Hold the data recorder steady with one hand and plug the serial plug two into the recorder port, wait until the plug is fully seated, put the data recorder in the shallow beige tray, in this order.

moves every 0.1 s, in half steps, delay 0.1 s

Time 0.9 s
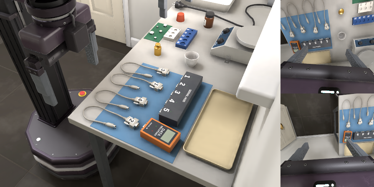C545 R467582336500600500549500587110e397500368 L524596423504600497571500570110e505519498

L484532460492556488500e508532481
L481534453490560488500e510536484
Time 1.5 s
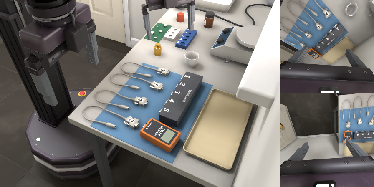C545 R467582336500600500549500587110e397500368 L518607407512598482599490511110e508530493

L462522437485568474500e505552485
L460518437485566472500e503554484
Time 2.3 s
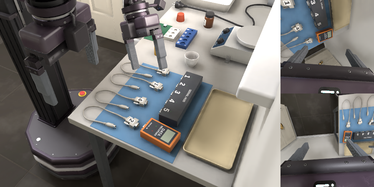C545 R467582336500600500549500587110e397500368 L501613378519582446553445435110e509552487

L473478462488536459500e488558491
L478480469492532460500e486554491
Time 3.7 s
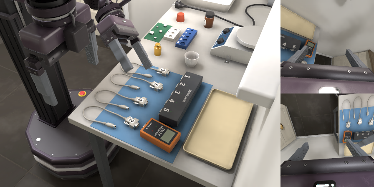C545 R467583336500600500549500587110e397500368 L497603368547556432461444427110e499586486

L506496509506500491500e494510501
L502498509504500493500e498506502
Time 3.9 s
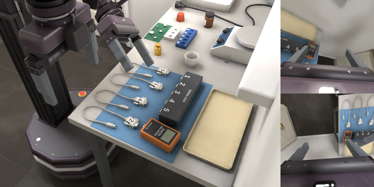C545 R467582336500600500549500587110e397500368 L498603369549556434459448425110e497588486

L501498506
hold
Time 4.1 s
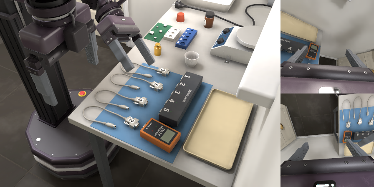C545 R467582336500600500549500587110e397500368 L498603370551556435457451424110e497589487

L501498504500500500500
L499498504
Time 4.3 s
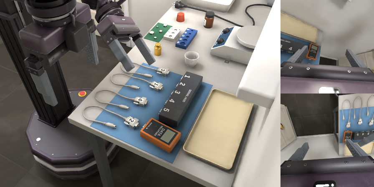C545 R467582336500600500549500587110e397500368 L498603370552556435457451424110e497589487

hold
hold
L500498502
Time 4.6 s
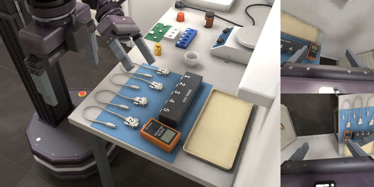C545 R467582336500600500549500587110e397500368 L498603370552556435457451424110e497589487

R499500504499498496500 L500498502500500500496
R499504504498496489500
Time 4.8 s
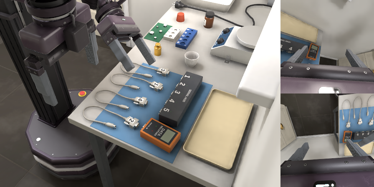C545 R467583336500600500549500587110e397500368 L498603370551556435457451424110e497589487

R497512505498492479496 L497498504500500498492
R494520509495486466500
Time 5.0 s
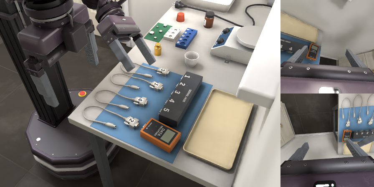C545 R467584336506600499547498588110e394501366 L499603370552556435457451424110e497589487

R496522511493482456494 L498498502502500498490
R497524514494480450500
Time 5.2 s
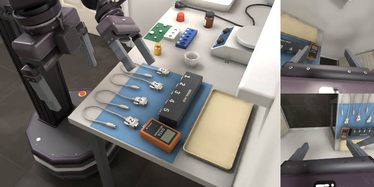C545 R466586337520598498541494591108e383505363 L498603370552556436457452424098e497589486

R499524514492478451500 L498498502502500498496
R501520513488478459500 L500498502503502496500
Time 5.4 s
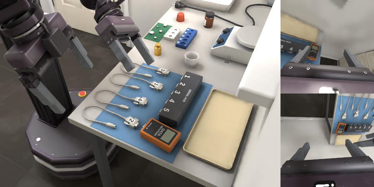C545 R466589338539592498532489594104e369514358 L498603370552557436457453423094e497589486

R502516511489480465496 L500498502503502496496
R502512511489484473500 L501500504502500498500
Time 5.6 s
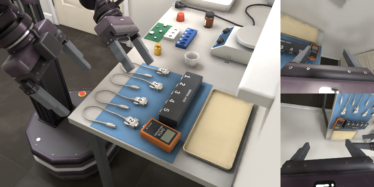C545 R466591339552585498522489597100e358527356 L498603370553557436455455423090e496589486

R505510513488486479500e494680489 L498498502502500498500
R506508511487486483500e514676501
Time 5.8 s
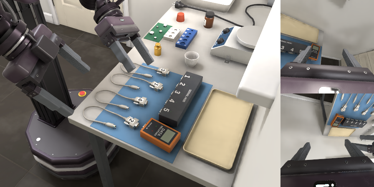C545 R467592340560580497515492599100e353543354 L498603370553557437455456422090e496589485

R498512508489488485500 L500498502502500498500
R496510507487488483500 L499498504503500496496
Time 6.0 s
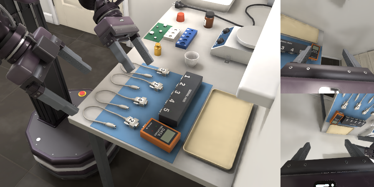C545 R468593341566575497509495599100e355564354 L498603369553557437455457422090e496588485

R502512511480480479497e479568534 L497498504503500495500
R506514511468474475500e473560541 L496498501505502495496
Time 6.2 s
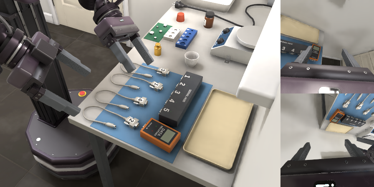C545 R468595341571570497503501600100e354575357 L498603370554557438454458421086e496588484

R512512511462472478500 L496498499507502495500
R516510511458470485500 L498498500507502493496
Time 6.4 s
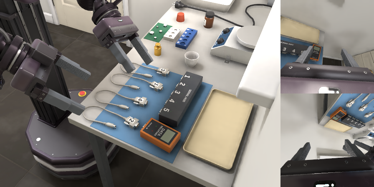C545 R469597342578563496493514599100e351581362 L498603369555558439453461421082e495588483

R522508511455470493500 L498498502507502493500
R524508511453470499495 L498500502507500493497
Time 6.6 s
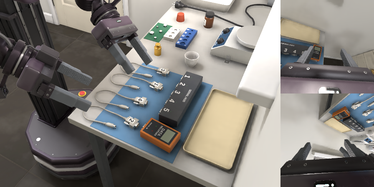C545 R471598343581559495483531594097e350585365 L497603369556558440451465420078e495588482

R526504512454470505500 L496498499508500491500
R527502510457472511500 L496498499508502491496
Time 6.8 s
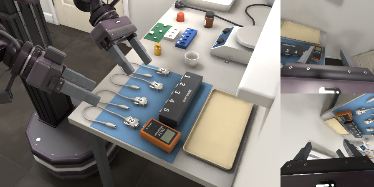C545 R474599344581558494472547584092e350584364 L497603369557558442450469419075e494588481

R525500507463474513500 L496498501507502493500
R521498506469478512500 L498498502507502495500
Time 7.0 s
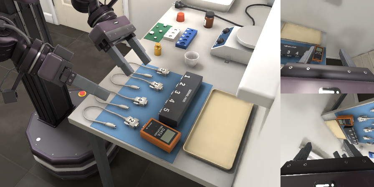C545 R477599345579561493461558572092e351578360 L497603368558558443449473419071e493587479

R519498508473480513495 L498498502505502495496
R515498505477484514500e532466476 L495498503505500495500
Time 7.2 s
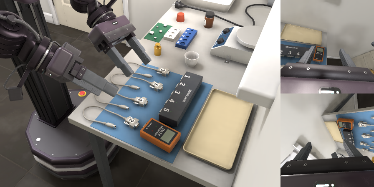C545 R479599345577563493455562564092e353570356 L497603368559559444448475418071e492587478

R512498502479486512500e541526488 L497498504505500495500
R515500507479484512500e553554492 L496500501505500497500
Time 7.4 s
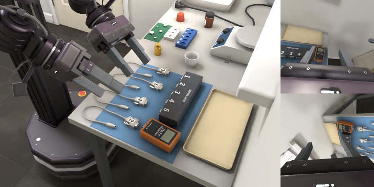C545 R482599345574567491446566553087e356565353 L496603368560559446447478418067e492587477

R517500508479482514500 L498500500505502497496
R525498507474476519500 L498498502507502495500
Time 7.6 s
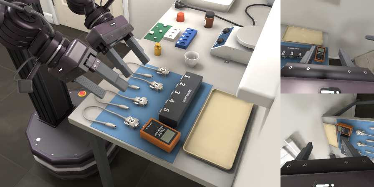C545 R484600346571570491440567544087e362570353 L496603368561559447447481418063e491587476

R531498508468470524497e595514485 L498498502507502493497
R534496511468466528500e595490483 L496498501507502493500
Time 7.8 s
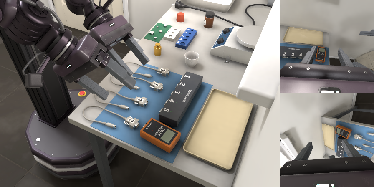C545 R487600346566574490431566530087e370574351 L496603368562559448445484418060e490587475

R535494509468464528500e589466484 L496498501507500493500
R537494510468462528500e582450486 L496498501507500493500
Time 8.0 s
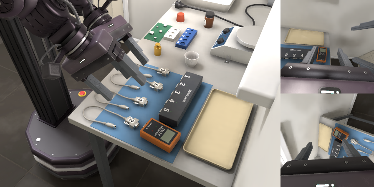C545 R491600347559580489421560512085e380573350 L496603367563559449445488418060e490586474

R537496510470462526500e575438491 L496498501507502495500
R536498512472462527500e570426496 L498496502505502495500
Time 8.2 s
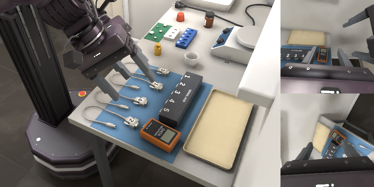C545 R495600348552585487415551493084e389567348 L495603367564559451444492417060e488586473

R536500512474460527500e573428505 L497498504505500495500
R539498510474458525500e571434513 L497498504505500497500e496494491
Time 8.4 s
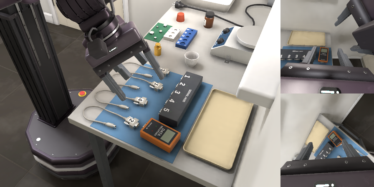C545 R499600349545588486412541475084e397559347 L495603367565559452444495418060e488586472

R539500510477456524500e570438518 L496498501505502497500e495498493
R538502512479456524500e568438526
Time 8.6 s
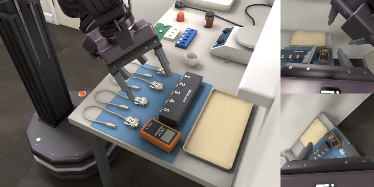C545 R504600349538591484414529457084e405552349 L495603367566559453443497418060e487585471

R540504514479456522500e567440532 L498498502502500498500e499494494
R540506514478456518500e563452533 L497498504502500498500
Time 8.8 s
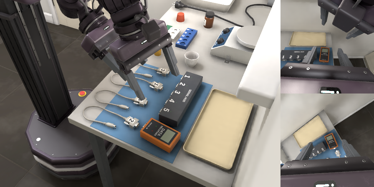C545 R508601350533593483421517441084e412545351 L495603367566559453443498418060e487586471

R538506514481456514500e554460534
R528506512487466512500e541468531 L497500504500500498500
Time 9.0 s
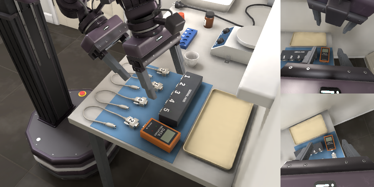C545 R513602352529594481432507427084e419539355 L495603367566559454443499418060e486585470

R517502508493480507500e526476522
R507500506496492501500e514488511
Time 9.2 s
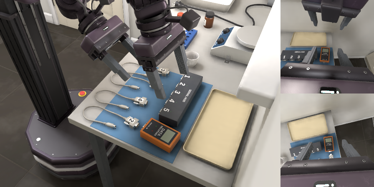C545 R516602353528594481440501420084e423535358 L495603367566559454443500418060e486586470

R501500504498498500500
hold
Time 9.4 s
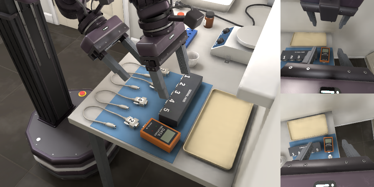C545 R516603353528594480442500419084e424533359 L495603367567559454443500418060e486585470

hold
hold
hold
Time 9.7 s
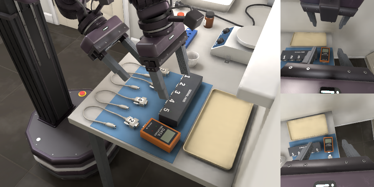C545 R516603353528594480442500419084e424533359 L495603367567559454443500418060e486585470

R496496507 L499496506
hold
L499496506
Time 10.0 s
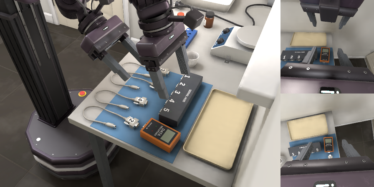C545 R516603353528594480442500419084e424533359 L495603367567559454443500418060e486585470

hold
hold
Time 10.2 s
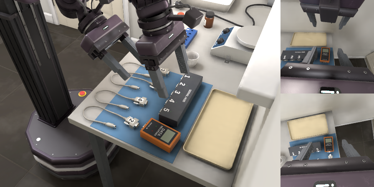C545 R516602353528594480442500419084e424533359 L495603367567559454443500418060e486586470

hold
R499504504e505508503 L500504502e502502498
